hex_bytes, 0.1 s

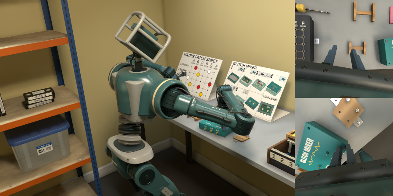R 339 771 1433, -1 100 1, -4 1 -100, 15. L 171 714 1749, 43 89 17, 37 0 -93, 40. Base. Camera 828, -3 37 93, 100 9 0

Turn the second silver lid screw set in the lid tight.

8008008007FE802538DDC800800800800800800A3A800800800
